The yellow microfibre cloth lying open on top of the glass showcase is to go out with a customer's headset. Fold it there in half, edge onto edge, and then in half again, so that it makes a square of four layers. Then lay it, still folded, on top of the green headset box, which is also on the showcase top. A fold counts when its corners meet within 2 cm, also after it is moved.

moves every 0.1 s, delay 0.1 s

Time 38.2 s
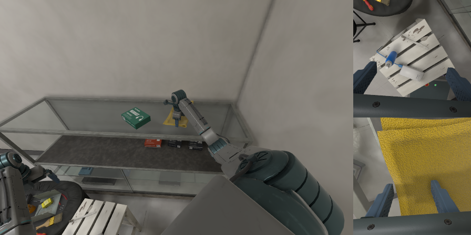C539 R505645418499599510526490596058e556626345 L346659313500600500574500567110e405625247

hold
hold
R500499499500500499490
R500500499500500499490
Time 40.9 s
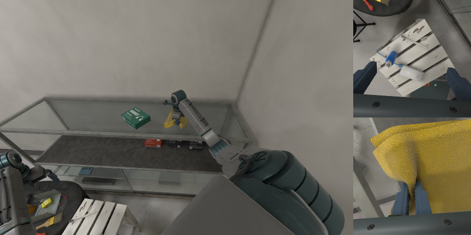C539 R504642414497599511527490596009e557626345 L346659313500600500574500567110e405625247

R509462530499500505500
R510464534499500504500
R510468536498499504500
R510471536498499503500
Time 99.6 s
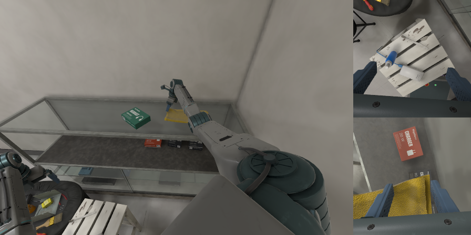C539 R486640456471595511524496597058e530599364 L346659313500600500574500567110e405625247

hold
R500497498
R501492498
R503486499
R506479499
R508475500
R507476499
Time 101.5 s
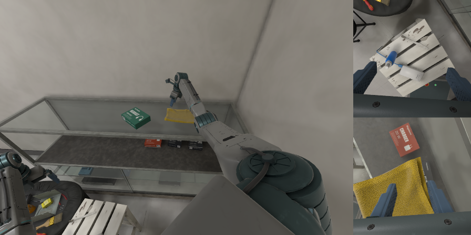C539 R497629454473595513543499590048e540601363 L346659313500600500574500567110e405625247

R530493486495522500500
R530492487495522500500
R530492487495522500500
R530492487495521499500
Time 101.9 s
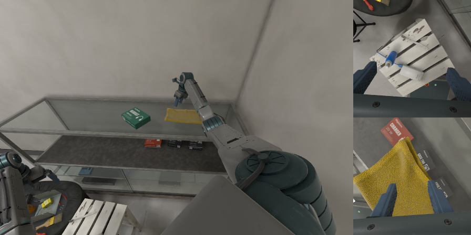C539 R505627450476596514562503579048e547604362 L346659313500600500574500567110e405625247

R531493487495521499500
R530492487495521500500
R531493487496522500500
R531494487496522500500
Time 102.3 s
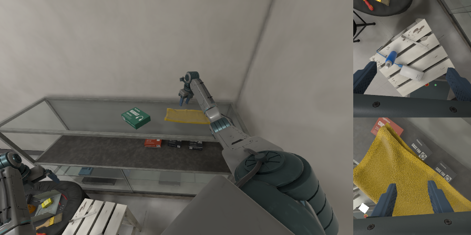C539 R517625446481597514581507558048e560605360 L346659313500600500574500567110e405625247

R534497488495521500500
R536499488495521500500
R538502489495521500500
R539503489495521500500
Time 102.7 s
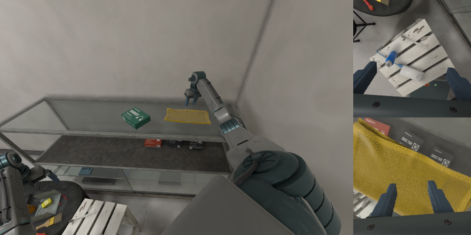C539 R528625443484598514593510536048e571605358 L346659313500600500574500567110e405625247

R540504489495521500500
R540504489496522499500
R540504489496522499500
R539504489496521499500
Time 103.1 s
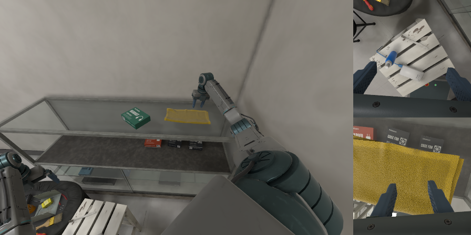C539 R542627440488599512599511511048e583602355 L346659313500600500574500567110e405625247

R534503490496518500500
R526502492497514500500
R516500495
R507499497499504500500
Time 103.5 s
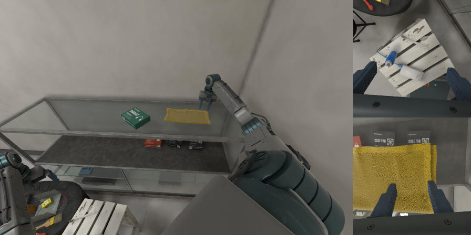C539 R551628438490599510599511492048e592598352 L346659313500600500574500567110e404625247

hold
hold
hold
hold
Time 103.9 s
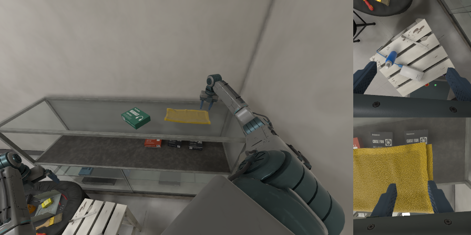C539 R552628438490599510599510491048e592598352 L346659313500600500574500567110e405625247

R503504496500500500496
R506511494499500501500
R510519493498500501500
R512525492497500501500
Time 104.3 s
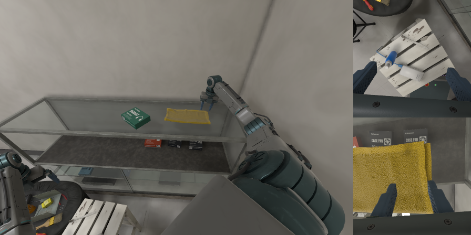C539 R553632437490599509599511491047e594598351 L346659313500600500574500567110e405625247

R510529493498500501500
R507531494
R504527496
R502521497
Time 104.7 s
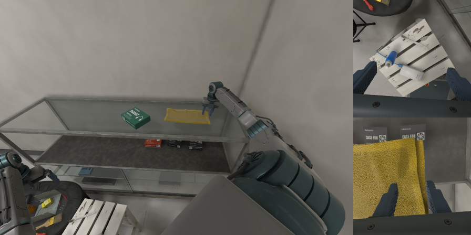C539 R556642435489599507599512491044e596600348 L346659313500600500574500567110e405625247

R500512498500500500500
hold
hold
hold
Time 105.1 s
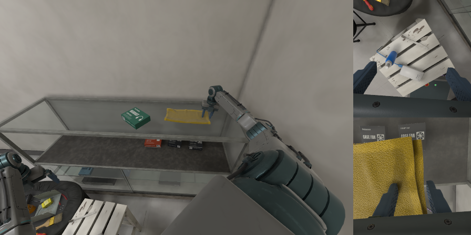C539 R556646435489599507599512491044e596601348 L346659313500600500574500567110e405625247

hold
hold
hold
R500499499
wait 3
R501499499500500500490
R500500499500500500490
R500501499500500500490
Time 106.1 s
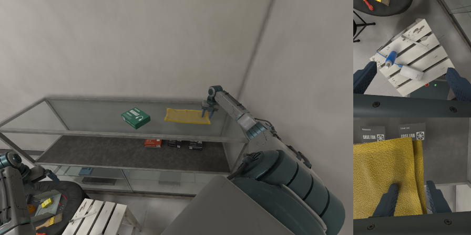C539 R556646436489599507599512491045e595602348 L346659313500600500574500567110e405625247

hold
R500502499
R500501498500500500490
R500501498500500500490
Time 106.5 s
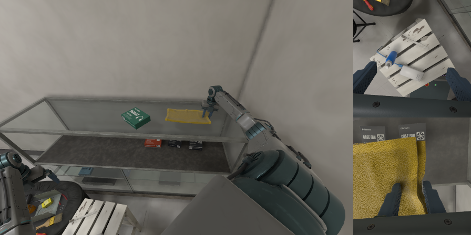C539 R556646436489599506599512491035e595602348 L346659313500600500574500567110e405625248

R500501498500500500490
R501502499500500500490
R501502499500500500490
R501502499500500499490
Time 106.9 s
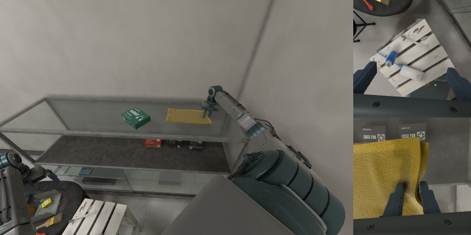C539 R556646436488599506599512491025e595602348 L346659313500600500574500567110e405625248

hold
hold
R501502498500500500492
R501502498500500500492
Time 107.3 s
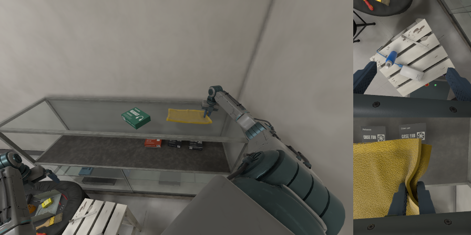C539 R556646436488599507599512491015e595602349 L346659313500600500574500567110e405625248

R501502498500500500492
hold
hold
R501502499500500499495
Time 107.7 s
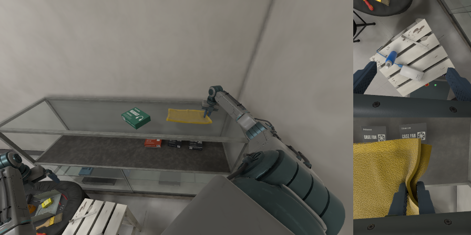C539 R556646436488599507599513491010e596602348 L346659313500600500574500567110e405625248

R501502499500500499495
hold
hold
R496493500500500498500
R490485500500500497500
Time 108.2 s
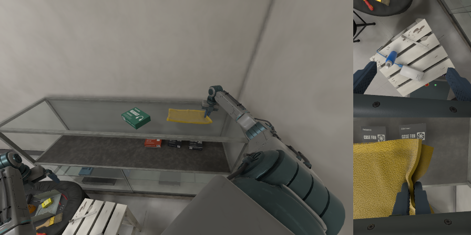C539 R556645436488599507599512491007e596602349 L346659313500600500574500567110e405625248

R481475501500500495500
R474467502500500493500
R469462502500500492500
R467460502500499491500
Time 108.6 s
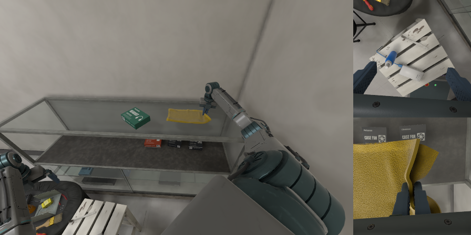C539 R551640436493600507599507491007e589603350 L346659313500600500574500567110e404625247

R465462503501499492500
R464465504503499492500
R462468504506500494500
R462470504509500496500
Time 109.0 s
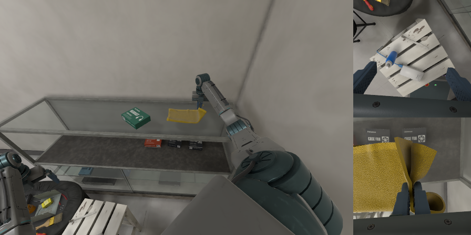C539 R538626438504600508600497492007e570605358 L346659313500600500574500567110e405625247

R465475503510500498500
R472481502508500499500
R483488501505500500500
hold
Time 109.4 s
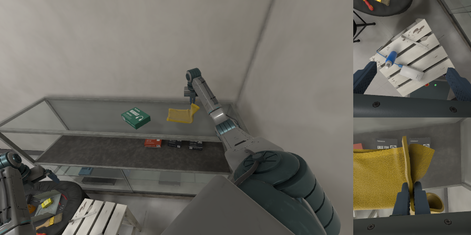C539 R528619440507598517599495491007e563607359 L346659313500600500574500567110e405625247

hold
hold
R500498498
hold
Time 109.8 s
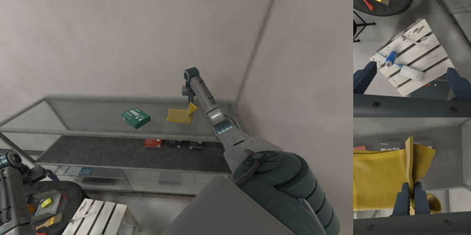C539 R526618440506598519600495491007e561607359 L346659313500600500574500567110e405625247

hold
hold
R499498497
hold
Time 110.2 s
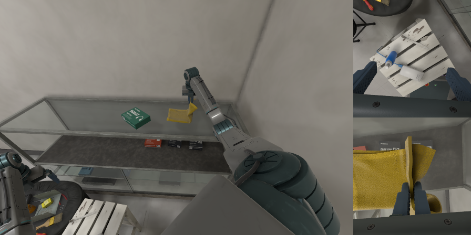C539 R526618440506598519600495491007e561607359 L346659313500600500574500567110e405625247

hold
hold
R498499498501500499500
R490501499502500497500
R480505501504500494500
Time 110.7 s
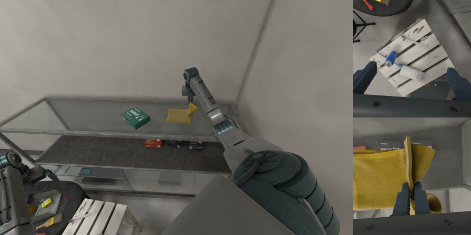C539 R525618440507598520599494491007e560607359 L346659313500600500574500567110e405625247

R468509503505501489500
R460513504505501484500
R458515503502501480500
R461515502498501479500
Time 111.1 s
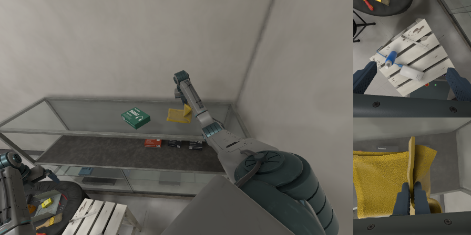C539 R514623442522595524597480490006e541611358 L346659313500600500574500567110e405625247

R467515502492501480500
R471517501489501482500
R471523501489501483500
R470529501493500484500
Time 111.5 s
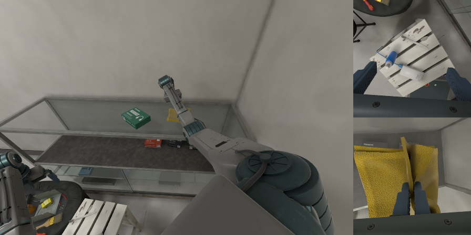C539 R505628443541590515591460491006e525608358 L346659313500600500574500567110e406625247

R475530500496499487500
R482526500498499492500
R491517499
R497507498500500499500
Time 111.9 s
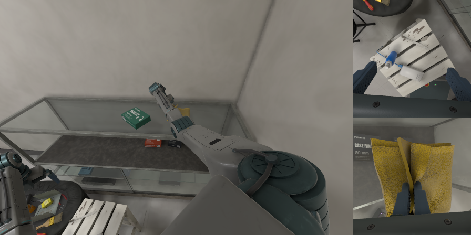C539 R497638443553584510585447494006e511601357 L346659313500600500574500567110e406625247

hold
hold
hold
hold
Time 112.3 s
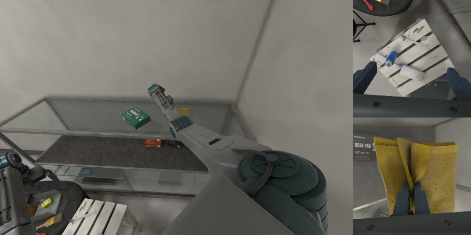C539 R496640443553584510585447494006e509600357 L346659313500600500574500567110e405625247

hold
hold
R503498499
hold
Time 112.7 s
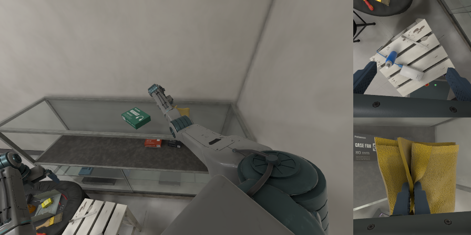C539 R496640443553584510585447494006e509600357 L346659313500600500574500567110e406625247

hold
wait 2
R500498498500500499534
hold
hold
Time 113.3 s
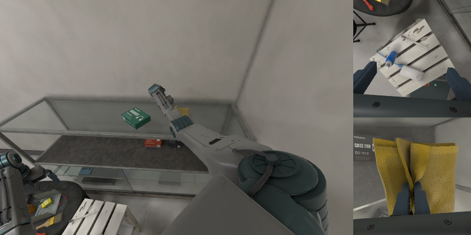C539 R496640444553584510585447494006e509600357 L346659313500600500574500567110e406625247

hold
hold
hold
hold
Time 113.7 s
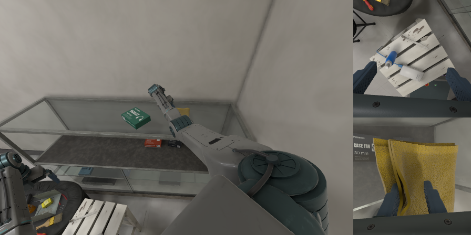C539 R496640444554584510584447494040e509599357 L346659313500600500574500567110e406625247

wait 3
R499492497
R496482497
R493470496500500502500
R492459495500500504500
